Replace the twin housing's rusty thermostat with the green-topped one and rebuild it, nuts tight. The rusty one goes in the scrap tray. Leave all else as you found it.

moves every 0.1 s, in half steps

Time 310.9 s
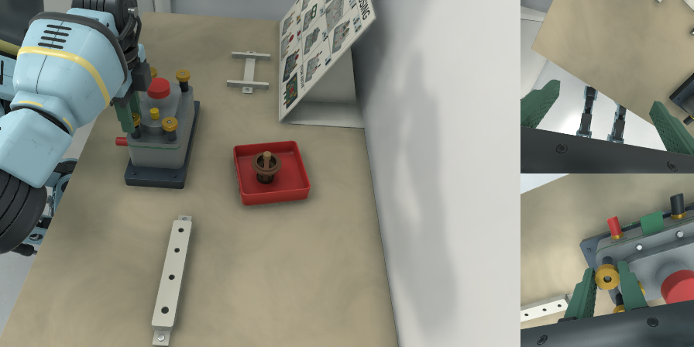C549 R450638397500600500524500597027e429604324 L447612500501600500534500406110e399589552

R501500496502620499500
R501500496503620501500e495498498
R501500496503622501500
R501500496500622500500
R501500496500620500500
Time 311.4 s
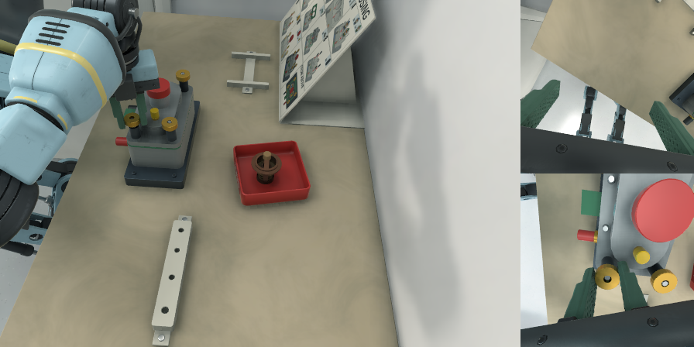C549 R450639397500600501598500521027e427602324 L447612500501600500534500406110e399589552

R500500494500620500500
R498500494500620500500e496496499
R498500494501622502500
R498500494501622502500
R498500494501620502500
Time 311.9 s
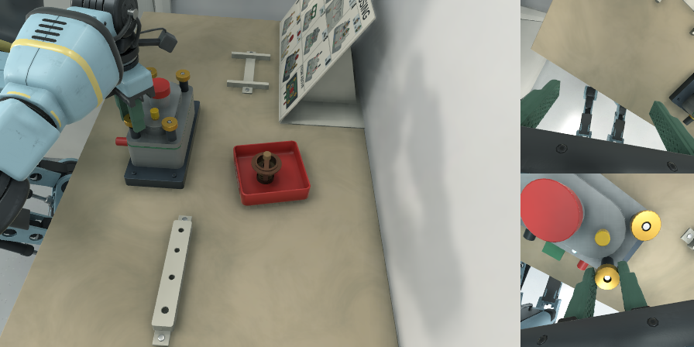C549 R450639397501600501562500421027e426599324 L447612500501600500534500406110e399589552

R496500495501620502500
R497500497501620502500
R497500497501620502500e492490501
R497500497501620502500
R497500497503620501500
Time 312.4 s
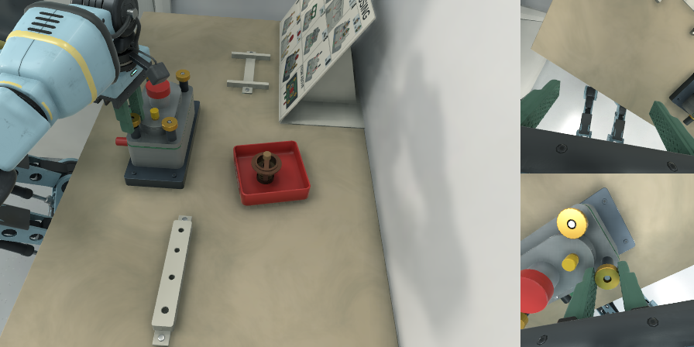C549 R450639396501600500457500410027e423595324 L447612500501600500534500406110e399589552

R497500499503620501500
R497500499503620501500
R497500499503620501500e487486500
R497500499503614501500
R497500499502572499500
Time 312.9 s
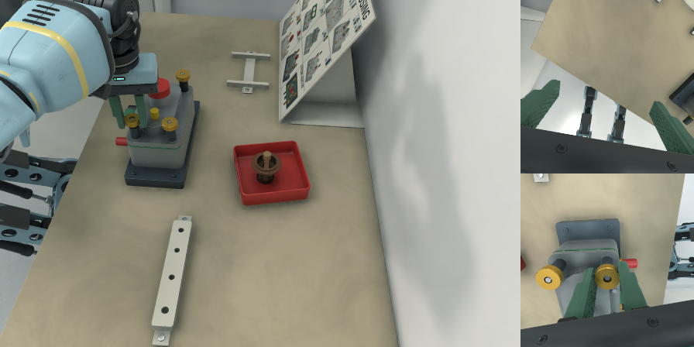C549 R450639396500600500400500493027e419590325 L447612500501600500534500406110e399589552

R497500499500526500500
hold
hold
R497500499500450500510
R497500499497400499507
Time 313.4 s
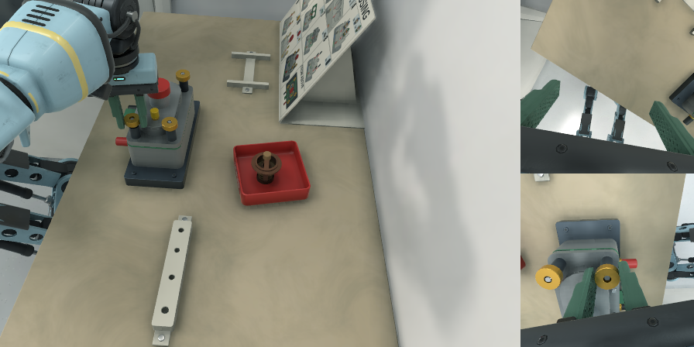C549 R450639396500600500403500474035e419590325 L447612500501600500534500406110e399589552

R497500499497378499500
R500500500500378500500e518526496
R502500499500380500500
R502500499499382498500
R500500500497382499500
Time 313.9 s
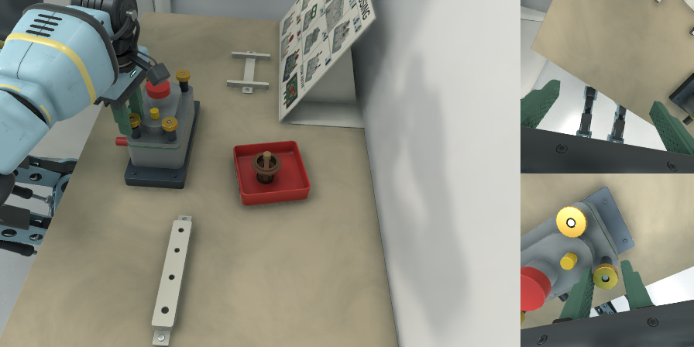C549 R450639396500600500481501402034e423596324 L447612500501600500534500406110e399589552

R500500500498380501500e513514502
R500500500498380501500
R500502500500380500500
R500502500499380498500
R500500500497380499500e511514500
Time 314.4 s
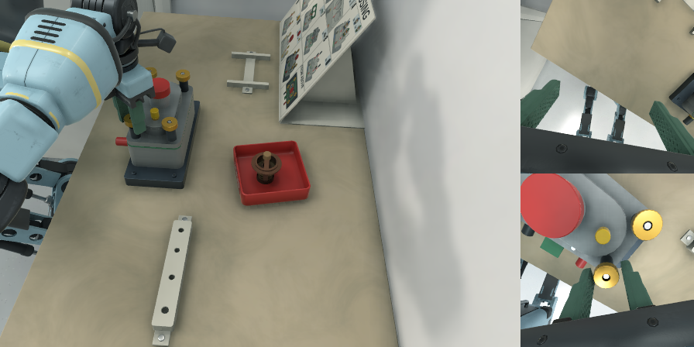C549 R450639396500600500580500440034e425599324 L447612500501600500534500406110e399589552

R500500500497380499500
R500500500498380501500
R500500500498380501500
R500500500500380500500
R500500500500380500500e508514499
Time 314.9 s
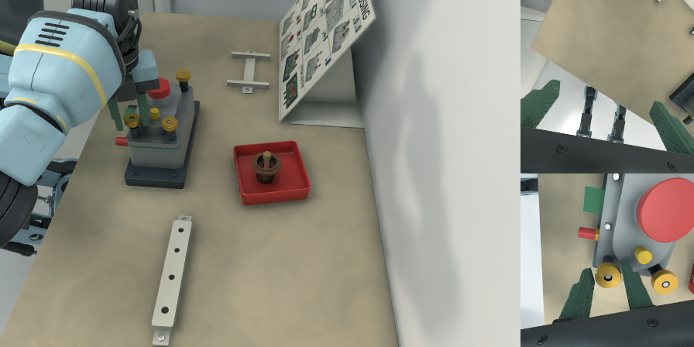C549 R450639396500600500589500545034e427602324 L447612500501600500534500406110e399589552

R499500498499380498500
R502500499497380499500
R500500500497380499500
R500500500500380500500
R500500500500380500500e509514501
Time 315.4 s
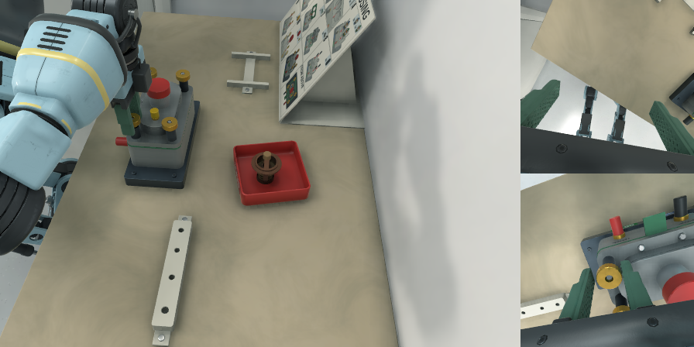C549 R450639396500600500498500600034e429604324 L447612500501600500534500406110e399589552

R500500500498380501500
R500500500497388499500
R500500500500430500500
R500500500500474500500
hold
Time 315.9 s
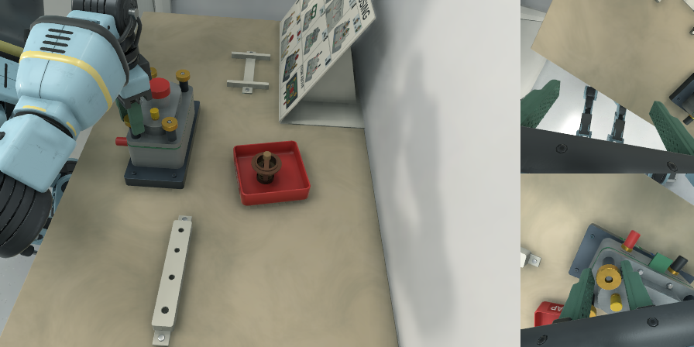C549 R450639396500600500438500578034e430606324 L447612500501600500534500406110e399589552

hold
R500500500502550499466
R500500500502600499500
R501500497500620500500
R501500497501622502500e497496499
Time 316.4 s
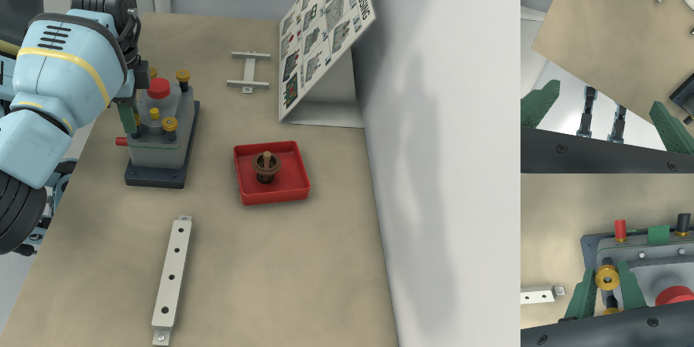C549 R450639397500600500501500600026e429604324 L447612500501600500534500406110e399589552

R503500497500622500500
R502500495502622499500
R502500495502622499500
R502500495500622500500
R501500496500622500500e496494499
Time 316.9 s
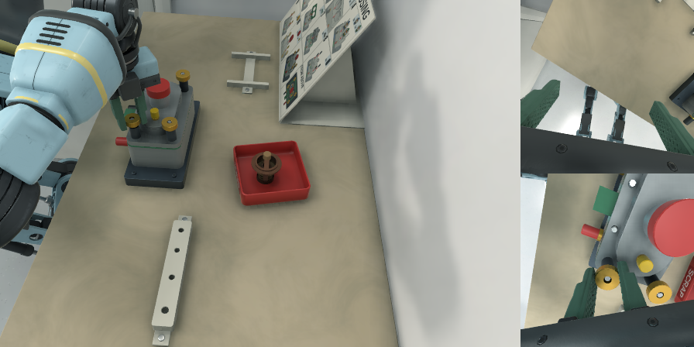C549 R450639397500600500591500542026e428602324 L447612500501600500534500406110e399589552

R500500494500622500500
R500500494501620502500
R500500494500620500500
R498500494500622500500
R498500494501622502500e496496499
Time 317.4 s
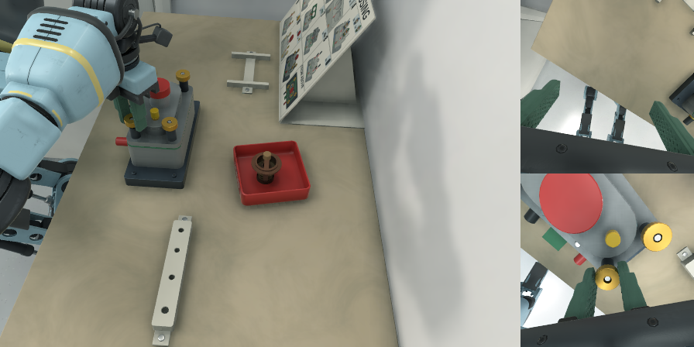C549 R450639397500600500585500447026e426599324 L447612500501600500534500406110e399589552

R498500494501622502500
R496500495501620502500
R496500495501620502500
R496500495503622501500
R495500498503622501500e489490500
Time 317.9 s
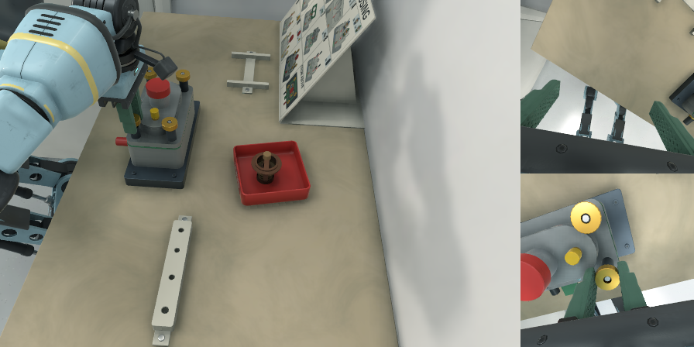C549 R451639396501600500478500402026e423596324 L447612500501600500534500406110e399589552

R495500498503620501500
R496500499503620501500
R496500500503622501500
R496500500503622501500e487486500
R496500500503612501500
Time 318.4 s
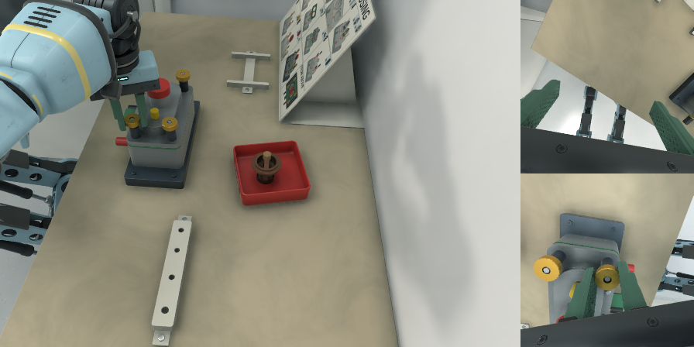C549 R450639396500600500403500476026e420591325 L447612500501600500534500406110e399589552

R498500501503572501500
R498500501
hold
R498500501500500500500
R498500501500492500510
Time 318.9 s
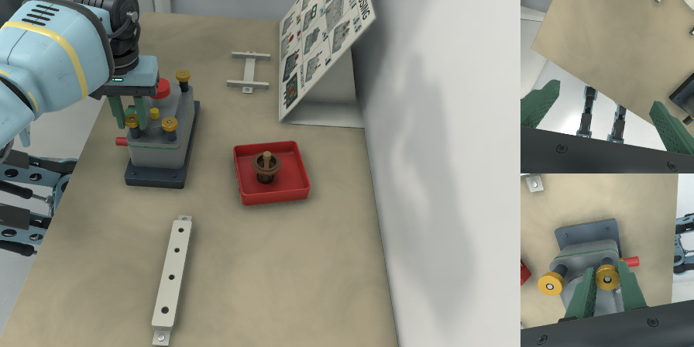C549 R450639396500600500400500497029e419590325 L447612500501600500534500406110e399589552

R498500501500452500508
R500500500500406500500
R500500500499384498500
R500500500499380498500e516524496
R500500500498380501500
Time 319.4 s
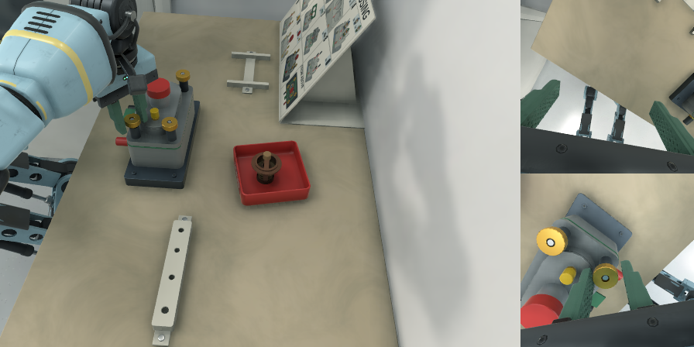C549 R450639396500600500441501419034e422594324 L447612500501600500534500406110e399589552

R502500499498380501500
R502500499497380499500
R500500500499380498500e512518498
R500500500500380500500
R499502498498380501500
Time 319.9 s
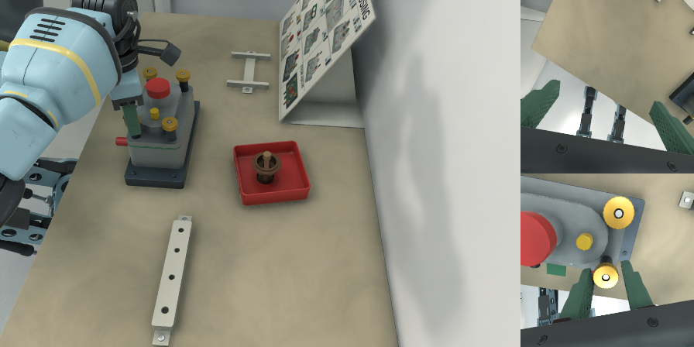C549 R450639396500600501546501411034e425599324 L447612500501600500534500406110e399589552

R500500500497380499500
R500500500497380499500e511514500
R500500500498380501500
R500500500498382501500
R500500500500380500500
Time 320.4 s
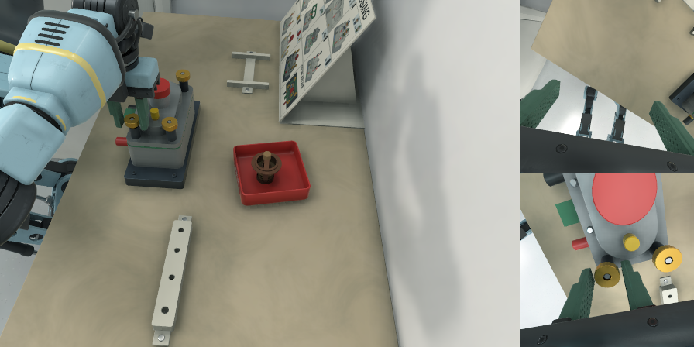C549 R450639396500600500600500491034e427601324 L447612500501600500534500406110e399589552

R500500500500380500500
R500500500499380498500e509514501
R500500500499380498500
R500502500497380499500
R500500500497380499500
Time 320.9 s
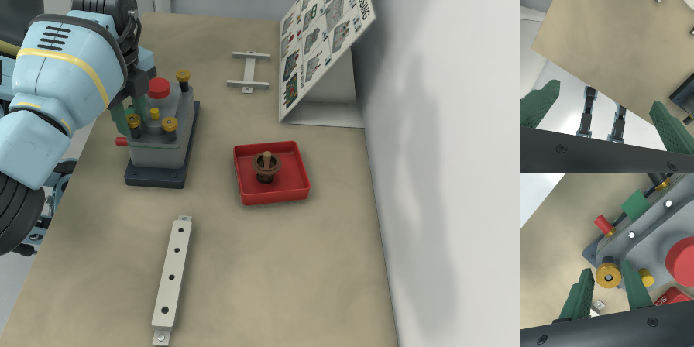C549 R450639396500600500542500591034e429604324 L447612500501600500534500406110e399589552

R499500498498380501500
R499500498498380501500
R500500500500380500500e507512502
R500500500500380500500
R502500499500380500500
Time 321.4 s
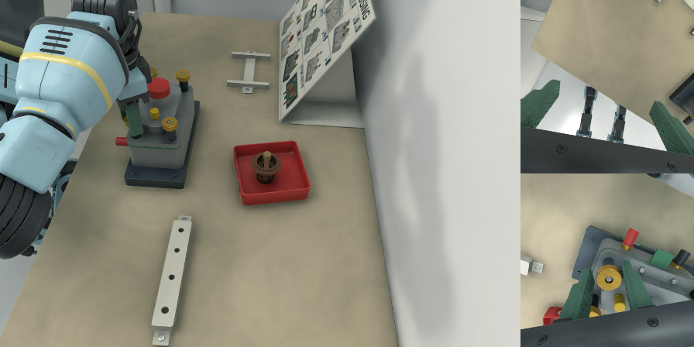C549 R450639396500600500446500584034e430606324 L447612500501600500534500406110e399589552

R500500500499388498500
R500500500499428498500
R500500500498474501500
hold
hold
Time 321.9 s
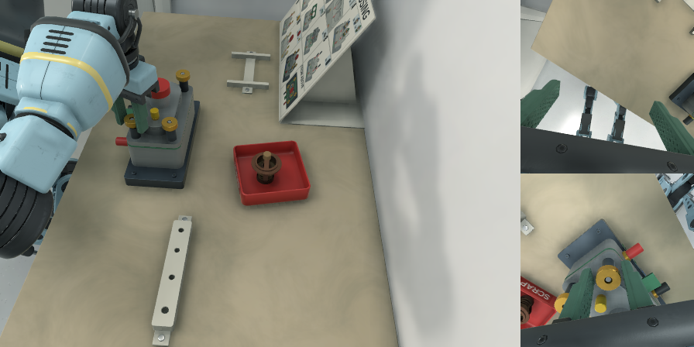C549 R450639396500600500410500544034e430606324 L447612500501600500534500406110e399589552

R500500500502550499466
R498500501502600499500e499500498
R498500501502618499500
R502500499500620500500
R502500499501620502500
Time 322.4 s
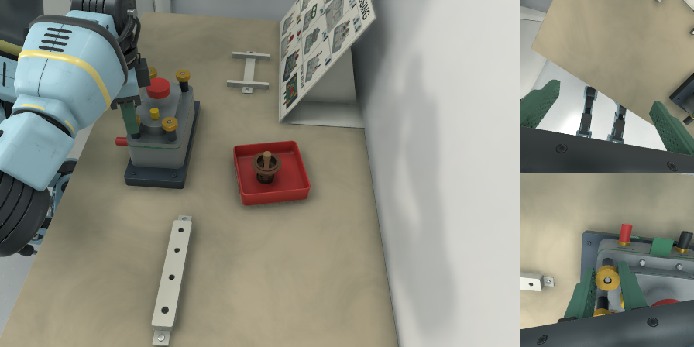C549 R450639396500600500480500598027e430605324 L447612500501600500534500406110e399589552

R502500499503620501500
R503500497502620499500
R503500497502622499500e495498498
R502500495500622500500
R502500495500620500500
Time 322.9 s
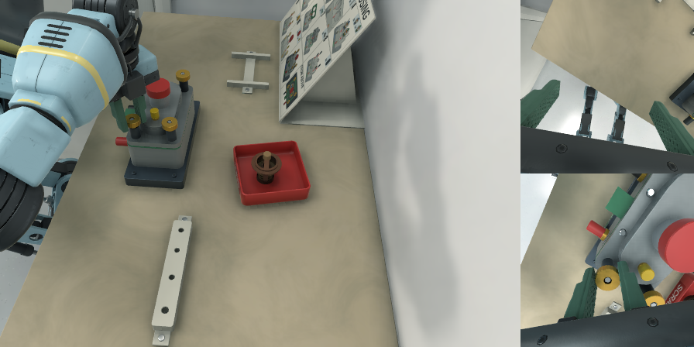C549 R450639397499600500579500561027e428603324 L447612500501600500534500406110e399589552

R502500493500620500500
R500500494500620500500
R500500494500620500500e493494498
R497500492500620500500
R497500492500620500500
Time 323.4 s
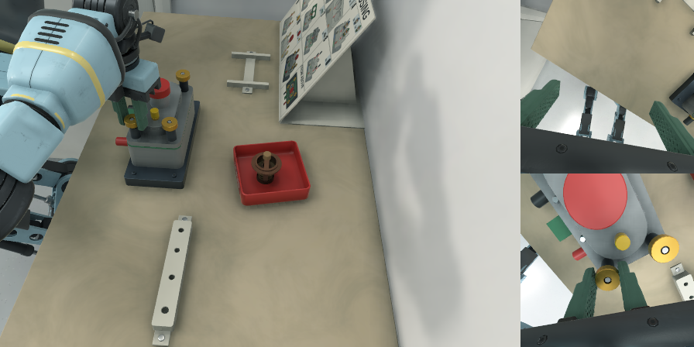C549 R450639397501600501590500456027e426600324 L447612500501600500534500406110e399589552

R495500493499620503500e496494499
R495500493499620503500
R494500496501620502500
R494500496501620502500
R494500496503620503500
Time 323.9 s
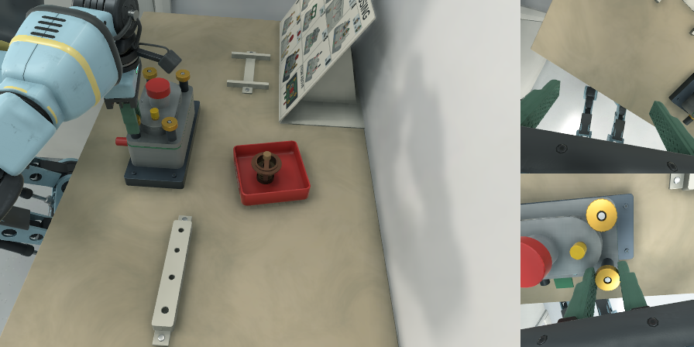C549 R451639396501600500511500401027e424597324 L447612500501600500534500406110e399589552

R493500498503620503500e490492497
R493500498503620501500
R494500500503620501500
R494500500503620501500
R494500502503620501500e485484501
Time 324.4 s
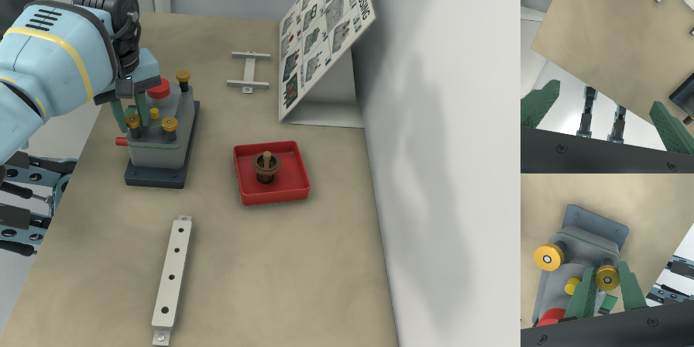C549 R451639396501600500416500446027e421593324 L447612500501600500534500406110e399589552

R494500502503612501500
R496500501503570501500
R496500501502526499500
R497500503500504500500
hold
